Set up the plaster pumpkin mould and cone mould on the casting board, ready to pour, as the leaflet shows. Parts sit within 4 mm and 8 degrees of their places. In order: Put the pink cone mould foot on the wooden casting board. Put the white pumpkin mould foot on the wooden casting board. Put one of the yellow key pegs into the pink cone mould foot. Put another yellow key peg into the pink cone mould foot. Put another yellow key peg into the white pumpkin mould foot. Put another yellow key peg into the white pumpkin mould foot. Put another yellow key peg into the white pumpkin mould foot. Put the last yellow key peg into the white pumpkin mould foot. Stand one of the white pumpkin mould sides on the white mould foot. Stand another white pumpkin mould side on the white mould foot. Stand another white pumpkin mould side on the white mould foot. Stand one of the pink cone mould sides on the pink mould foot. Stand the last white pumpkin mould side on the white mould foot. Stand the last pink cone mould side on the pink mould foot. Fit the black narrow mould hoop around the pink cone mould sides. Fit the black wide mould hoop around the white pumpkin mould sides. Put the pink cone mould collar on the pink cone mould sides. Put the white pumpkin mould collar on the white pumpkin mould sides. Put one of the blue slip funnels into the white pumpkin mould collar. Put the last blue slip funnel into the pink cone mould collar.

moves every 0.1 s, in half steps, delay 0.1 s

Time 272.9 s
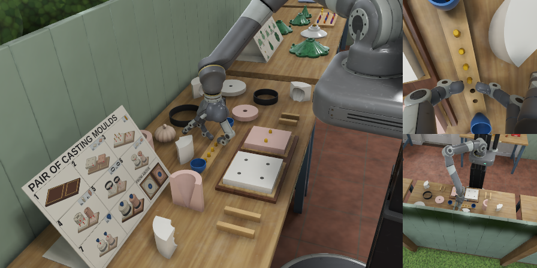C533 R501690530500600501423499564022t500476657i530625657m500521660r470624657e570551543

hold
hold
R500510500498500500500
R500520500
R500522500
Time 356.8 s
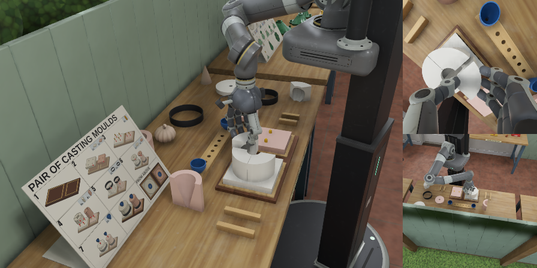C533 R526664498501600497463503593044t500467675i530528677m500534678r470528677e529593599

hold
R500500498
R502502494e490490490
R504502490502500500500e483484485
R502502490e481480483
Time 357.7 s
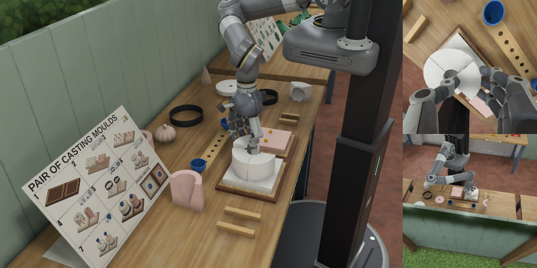C533 R527667495501600499463502593044t500467675i530528677m500533678r470528677e525590595

R502510500
R502510500
R500510500
R500508500
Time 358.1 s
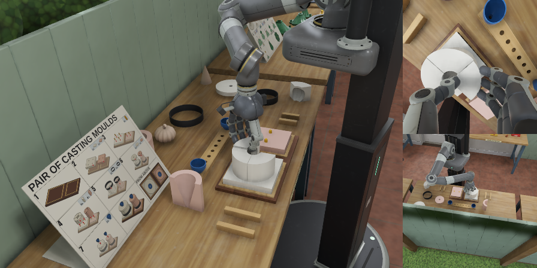C533 R527669495501600499463502593044t500467675i530528677m500533678r470528677e526591595

R500506500
hold
hold
R500502500t500508498i500496499m500494499r500496499
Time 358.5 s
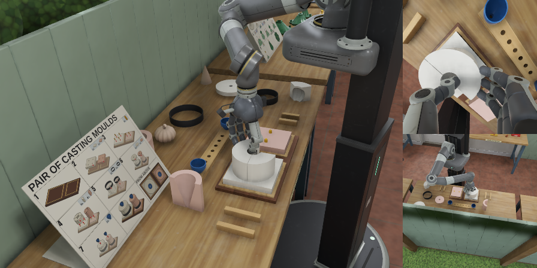C533 R527670495501600499463502593044t500467675i530528677m500534678r470528677e526592595

R500504500t500503500i500499500m500498500r500499500
Rt500499500i500501500m500501500r500501500
Rt500498500i500502500m500502500r500502500
Rt500497500i500503500m500503500r500503500
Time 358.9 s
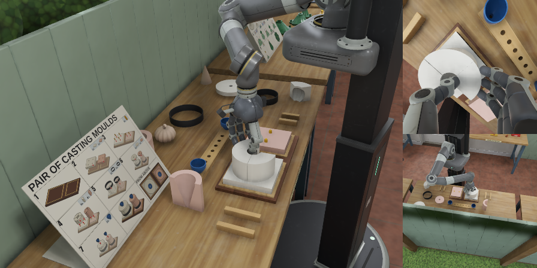C533 R527671495501600499463502593047t500465676i530530677m500535678r470529677e526592595

Rt500496500i500504500m500504500r500504500
Rt500495500i500508500m500505500r500508500
Rt500495500i500507501m500502500r500507501
Rr500505501
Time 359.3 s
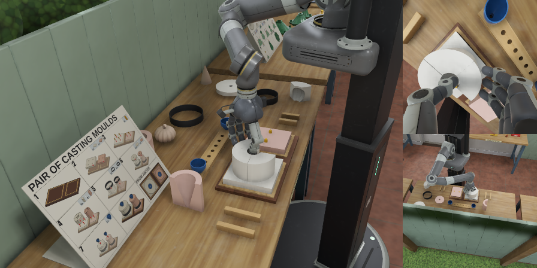C533 R527671495501600499463502593056t500461676i530536678m500540678r470536677e526592595

R500498502
R496486502i500501500
R488472505500504500500r500501500
R461470516500514500500
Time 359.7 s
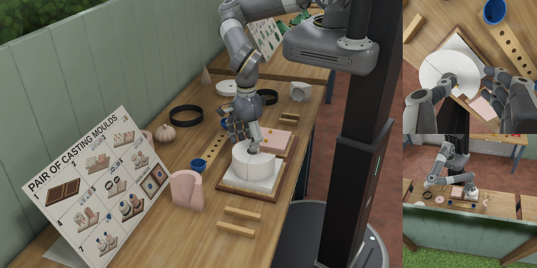C533 R526668496501600499465502593057t500459676i530538678m500539678r470538678e526590595

R431476527500528500500
R406480534500542500500e519500525
R392482537500550500500e515504517
R388484539502554502500e508502508
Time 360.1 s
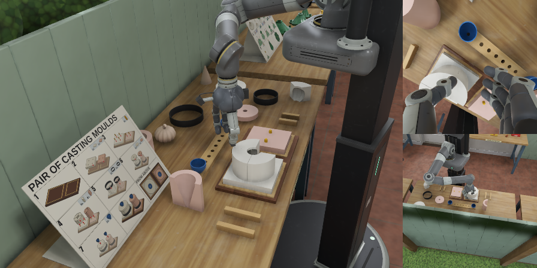C533 R506663503501600498493502600057t500459676i530539678m500539678r470539678e529589600

R386486539502554502500e502504500
R384490539502554502500e496506494
R384492537502556502500e489504485
R386494535502556502500e483500479
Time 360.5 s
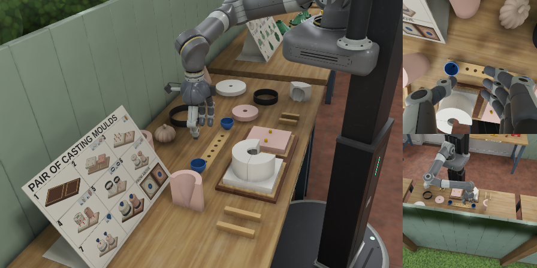C533 R481660512500600499535501594057t500459676i530539678m500539678r470539678e528590599

R384494535502554502500e479500473
R382496537502550502500e477502469
R384498535500544502500e474500463
R390502531500526502500e470492459
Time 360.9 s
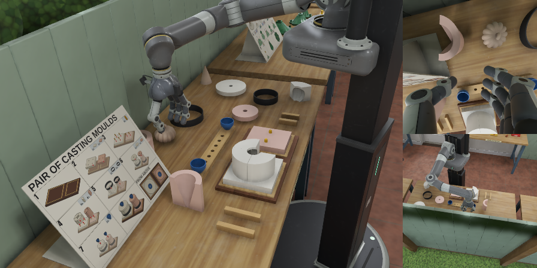C533 R455660519501600500568500573057t500459676i530539678m500539678r470539678e523590591

R399504527e468486456
R419508518502500504500e474492461
R448512510
R484514497
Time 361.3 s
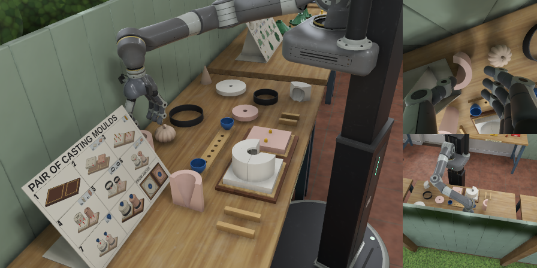C533 R439661524501600500571499571057t500459676i530539678m500539678r470539678e517588584

R512512491
R516508491500500502500
hold
hold
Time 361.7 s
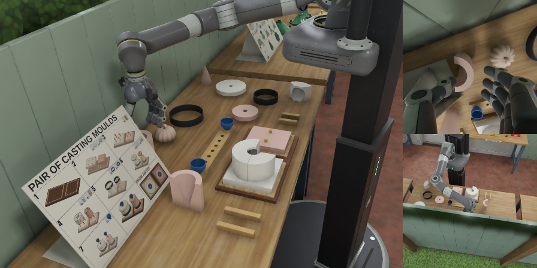C533 R439663523500600500571500571057t500459676i530539678m500539678r470539678e517589583

hold
hold
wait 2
R500518500t500505500i500495500m500495500r500495500
R500536502
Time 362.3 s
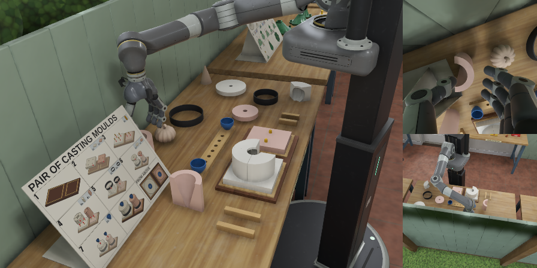C533 R439663523500600500571500571057t500459676i530539678m500539678r470539678e517589583

R500548502i500495500m500495500r500495500
R500550500t500501500i500499500m500499500r500499500e506530490
R502540498t500504500i500498500m500498500r500498500e506528490
R500524500t500503500i500498500m500497500r500498500
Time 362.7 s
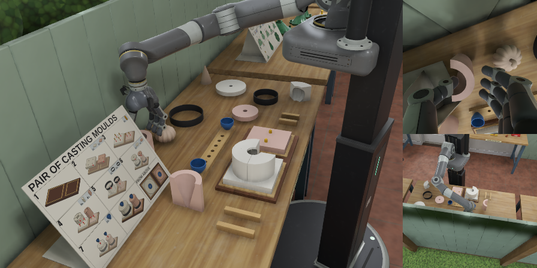C533 R439674523500600500571500571048t500463676i530534678m500534678r470534678e519596581

R500512502t500504499r500497499
Rt500501500i500499500m500499500r500499500
Rm500499500
hold
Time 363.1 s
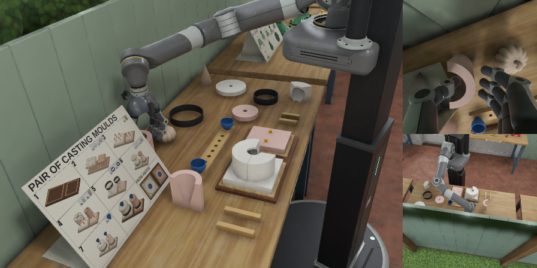C533 R439676523500600500571500571042t500466675i530532678m500532678r470532678e519596581

Rt500503500i500496500m500496500r500496500
R500500500t500504500i500495500m500495500r500495500
Rt500504500i500495500m500495500r500495500
Rt500504500i500495500m500495500r500495500
Rt500504500i500495500m500495500r500495500
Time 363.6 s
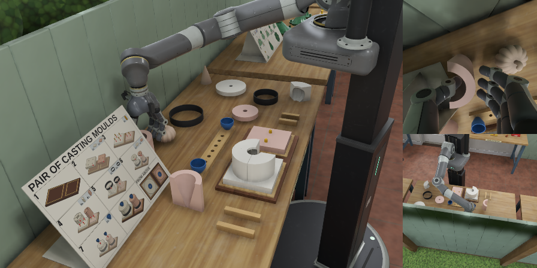C533 R439676523500600500571500571034t500470675i530527678m500527678r470527678e519597581

Rt500504500i500495500m500495500r500495500
Rt500504500i500495500m500495500r500495500
Rt500504500i500495500m500495500r500495500
Rt500504500i500495500m500495500r500495500
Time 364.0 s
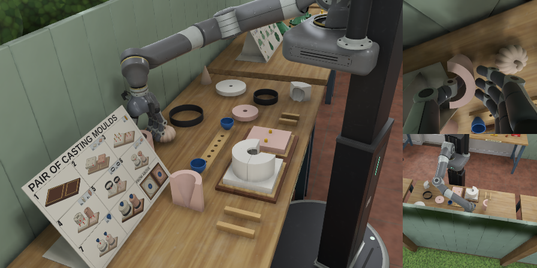C533 R439676523500600500571500571024t500474675i530521678m500521678r470521678e519597581

Rt500504501i500495500m500500499r500495500
Rt500499500i500495500m500500499r500495500
Ri500495500r500495500
Ri500495500r500495500
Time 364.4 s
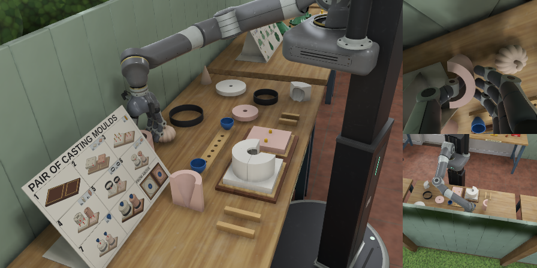C533 R439676523500600500571500571021t500476676i530516678m500521678r470516678e519596581

Ri500495500m500500501r500495500
Ri500495500m500500501r500495500
Ri500499500m500499500r500499500
Rt500508498i500496498m500495498r500496498
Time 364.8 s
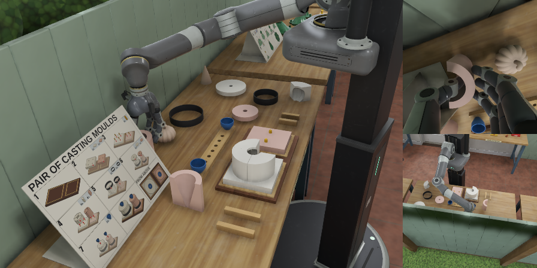C533 R439676523500600500571500571023t500475676i530511679m500521678r470511679e519596581

Rt500517494i500492496m500491497r500492496
Rt500523490i500488494m500488495r500488494
Rt500521491m500489496
Rt500521491i500488495m500488496r500488495
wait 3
R512486497500498500500
R528472495
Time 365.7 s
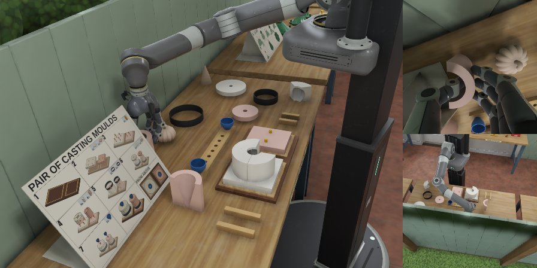C533 R440676523500600500571500571017t500478675i530509677m500518677r470509677e519596581

R554460498500496500500
R578452508500494500500
R589454522500490498500e543490570
R592458538500490498500
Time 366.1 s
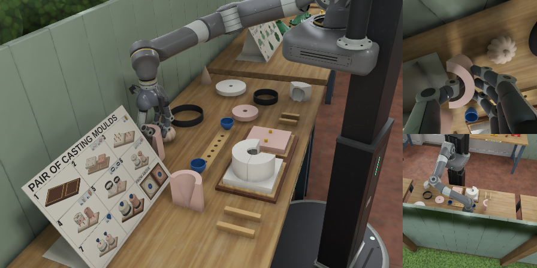C533 R450669522499600500568500573017t500478675i530509677m500518677r470509677e523594590

R590464550500490498500
R589468558500490498500
R587472564500490498500e573486573
R583476568500490498500e579488570
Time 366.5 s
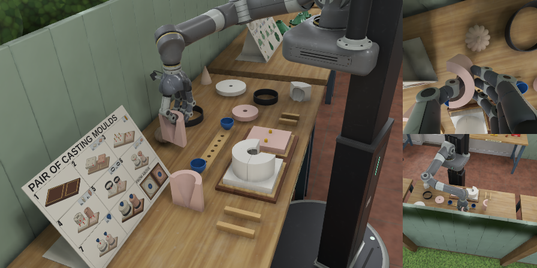C533 R473661534499600500562500579017t500478675i530509677m500518677r470509677e540590611

R581480572500490496500e581484564
R579482576500490496500
R579484578500490498500
R576486580500490498500
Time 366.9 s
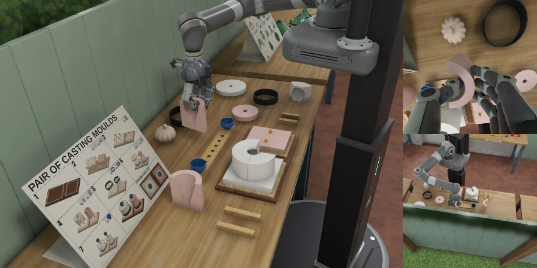C533 R490657550499600500555500583017t500478675i530509677m500518677r470509677e560586625

R574488582500490498500e606480545
R572492581500490498500
R568496579500490498500
R561500573500492498500
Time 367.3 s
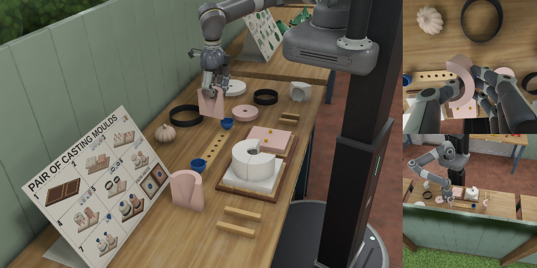C533 R505655566499600500549500587017t500478675i530509677m500518677r470509677e579583632

R544506554500496498500e576492511
R526510533500498498500
R511508515
hold
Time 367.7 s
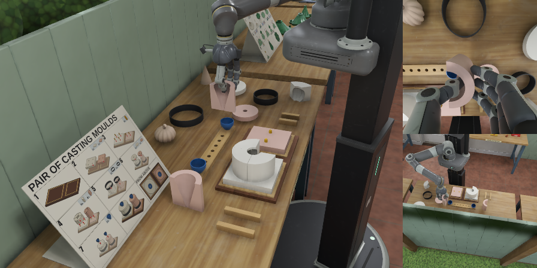C533 R515657578500600500546500589017t500478675i530509677m500518677r470509677e596580635

hold
hold
B497500501
B487500503
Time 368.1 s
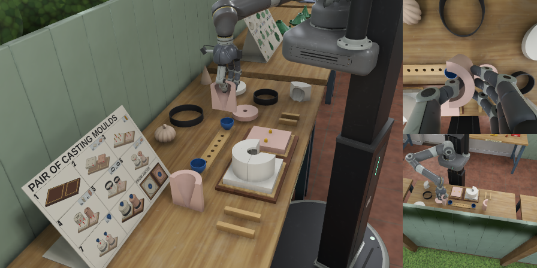C533 R515657578501600500546500589017t500478675i530509677m500518677r470509677e596580634

B473500505
B460500508
B450500510
B443499512
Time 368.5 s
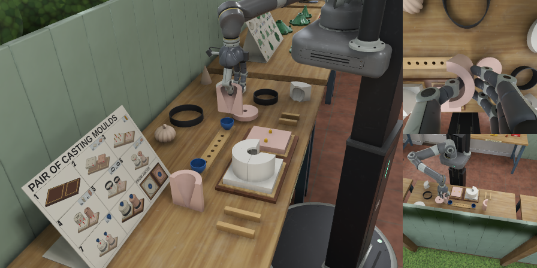C533 R525657568501600500544500590017t500478675i530509677m500518677r470509677e606580624

B441499513
B442499511
B446500510
R500498502 B455500509
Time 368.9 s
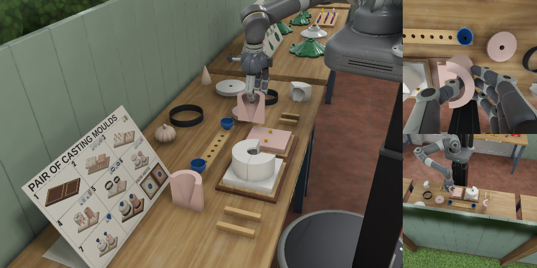C533 R544657549500600500541500591017t500478675i530509677m500518677r470509677e623580608

B466500508
B479500505
hold
hold
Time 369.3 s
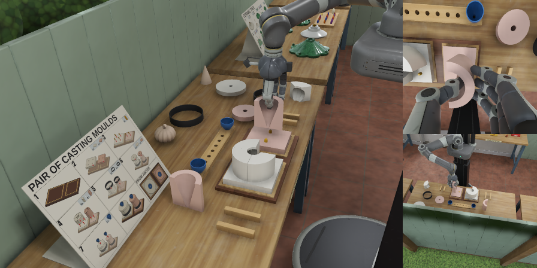C533 R554657540500600500539499592017t500478675i530509677m500518677r470509677e630580602

hold
hold
hold
hold
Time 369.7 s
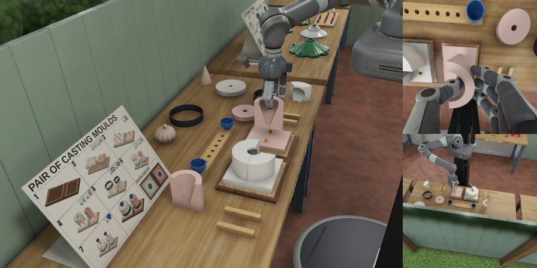C533 R554657540501600500539500592017t500478675i530509677m500518677r470509677e630580602

hold
R502500500498500500500
R504504500496500502500
R502510502496502504500
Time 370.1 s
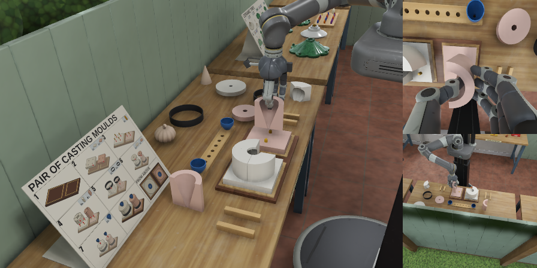C533 R554657540501600500539500592017t500478675i530509677m500518677r470509677e630580602

R502516502496502504500
R502510500496500502500
hold
hold
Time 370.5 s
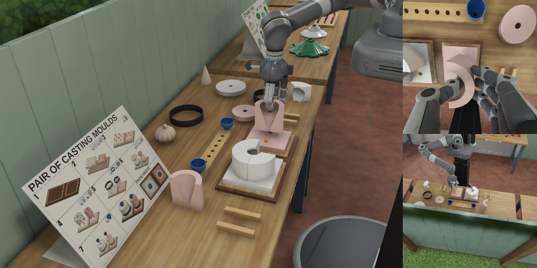C533 R554660540499600497539504592017t500478675i530509677m500518677r470509677e634583602

R500498500
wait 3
R502500500
R502504500
R502506500
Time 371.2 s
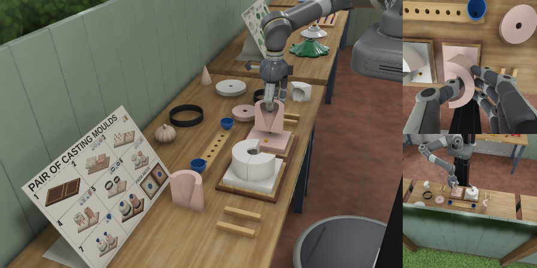C533 R554661540499600497539504592017t500478675i530509677m500518677r470509677e634584602

R502506500500502500500
R502508500
R500508500
R500508500
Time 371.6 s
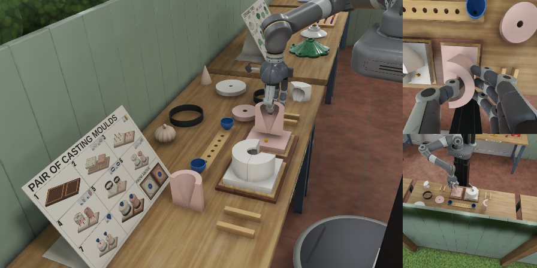C533 R554663540499600497540503591017t500478675i530509677m500518677r470509677e634585602

R500506500
R500506500
R500506500
R500508500
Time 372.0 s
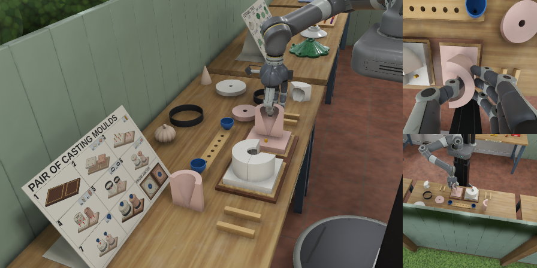C533 R554665540499600497540503591017t500478675i530509677m500518677r470509677e634585601

R500508500
R502506498
hold
hold
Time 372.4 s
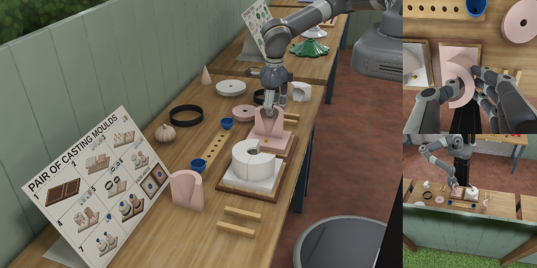C533 R554667540498600497540504591017t500478675i530509677m500518677r470509677e634586601

R500500500
Ri500490496
R500504500t500511496i500495498m500494498r500494498
Rt500501500i500499500m500499500r500499500
Rt500498500i500501500m500501500r500501500
Rt500498500i500503500m500503500r500503500
Rt500497500i500504500m500504500r500504500
Rt500492500i500513500m500508500r500513500
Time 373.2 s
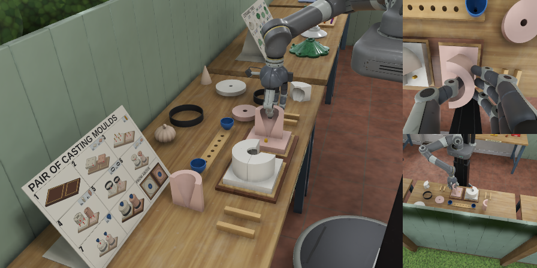C533 R554667540498600497540504592022t500475675i530511678m500520678r470511678e634586601

Rt500489500i500517500m500507500r500517500
R500500500t500493500i500513500
Rt500499500r500507500
R500490500t500494500i500510500m500508500r500510500
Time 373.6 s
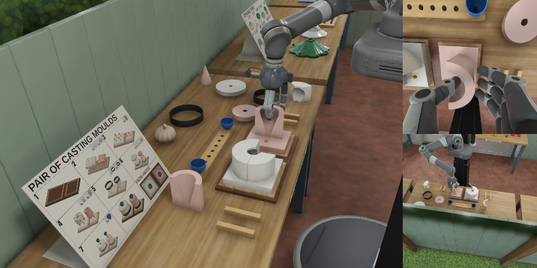C533 R554667540499600497540504592038t500466675i530527678m500528678r470527678e634586601

R500470500t500489500i500514500m500514500r500514500e500490502
R504456506t500490500e508482504
R509450514e518474507
R522456537500502500500
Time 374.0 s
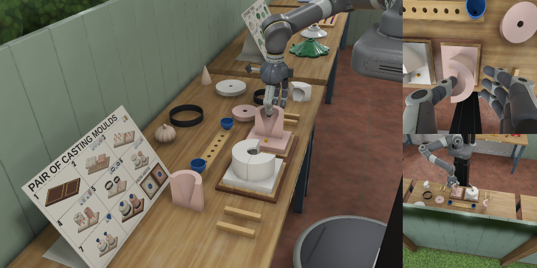C533 R555660541498600497540504592059t500458675i530540678m500540678r470540678e636582602

R537470566500504500500
R550482590500506500500e600474499
R557490605500508500500e613476491
R561496609500508500500e611476483
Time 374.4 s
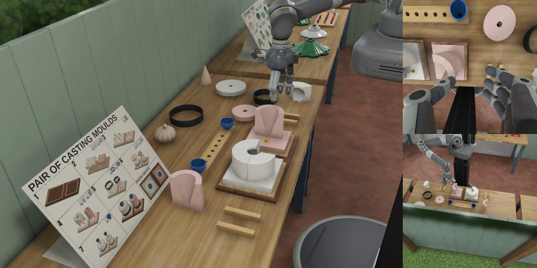C533 R564654557498600497543504590062t500457675i530541678m500542678r470542678e657576602

R563500609500508498500e601476479
R561502607500508498500e589476476
R561506609500508500500e579482472
R561510609500508500500e567482473
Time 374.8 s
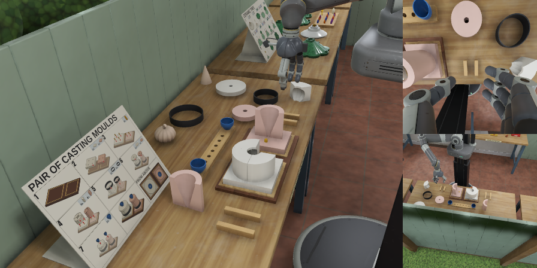C533 R577654581498600496549504587062t500456675i530541678m500542678r470542678e678572596

R561516609502508498500e553488476
R559522607502508498500e545494478
R557528605502508500500e537500480
R556540595502508500500e527512483
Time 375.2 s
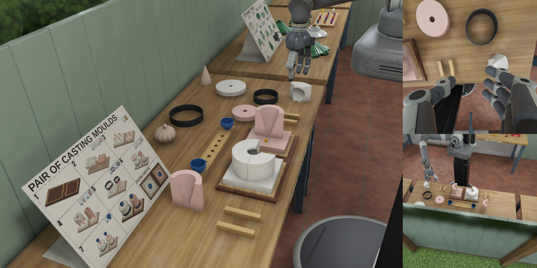C533 R591658605498600496554504584062t500456675i530541678m500542678r470542678e689570591

R548554582502508500500e515524489
R533556560e504526494
R517548531502502498500e498526498
R504532510
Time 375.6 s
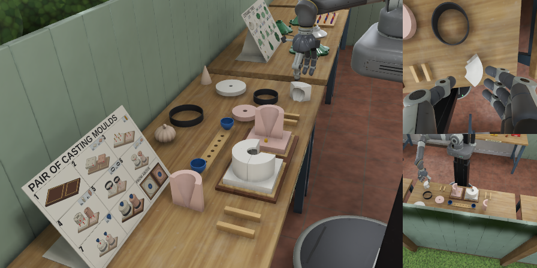C533 R600668620497600496557505582062t500456675i530541678m500542678r470542678e691574589

R500514502502502500500
hold
hold
hold
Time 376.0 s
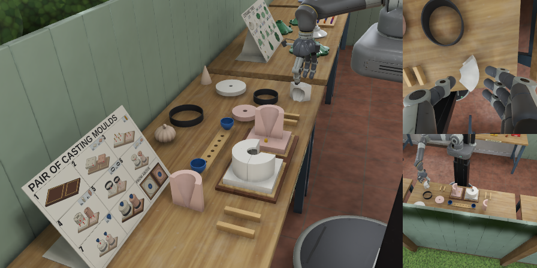C533 R601672622498600497558504581062t500456675i530541678m500542678r470542678e691577589

hold
hold
hold
R498510498
R496522496500498500500
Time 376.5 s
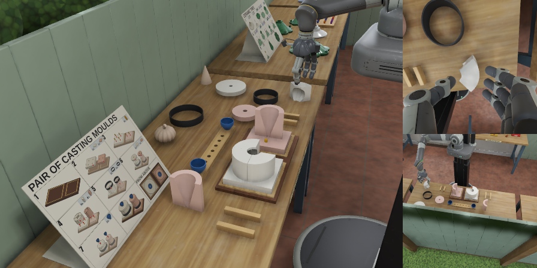C533 R600673622498600497558504581062t500456675i530541678m500542678r470542678e691578589

R498528498
R500528500
R500524500
R500516500
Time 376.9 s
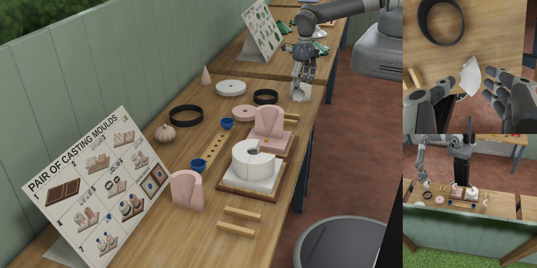C533 R600679621498600497557504582062t500456675i530541678m500542678r470542678e689580589

R500508500
hold
hold
Rt500504500i500496500m500496500r500496500
Rt500511500i500488500m500488500r500488500
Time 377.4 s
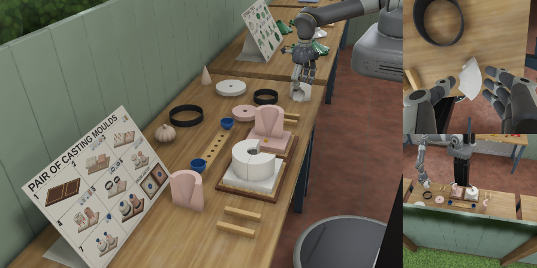C533 R600680621498600497557504582062t500457675i530541678m500542678r470542678e689581589

Rt500511500
Rt500507500i500495500m500494500r500494500
Rt500499500i500503500m500502500r500503500
Rt500504499i500502500m500499499r500502500
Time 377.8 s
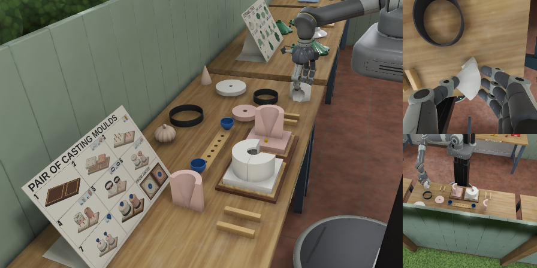C533 R600680621498600497558504582046t500465676i530531678m500534678r470531678e689581589

Rt500509497i500498499m500495498r500498499
Rt500510497i500496499m500495499
Rt500512498i500493499m500491499r500493499
Rt500510498
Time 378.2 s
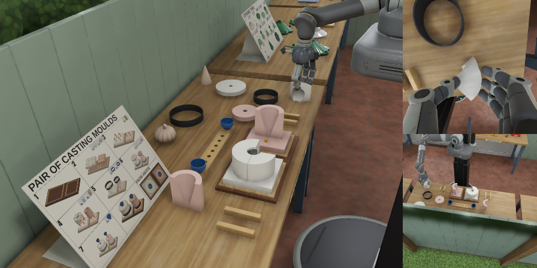C533 R600680621498600497557504582044t500468674i530531677m500535678r470531677e689581589

Ri500495499m500488498r500494499
Rt500511498i500495499m500488498
hold
Rt500512497
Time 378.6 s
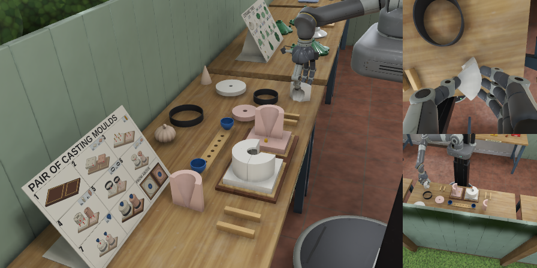C533 R600680621498600497557504582043t500468675i530529677m500534678r470529677e689581589

Re494478508
Re487450515
Re481436519
Re475438519
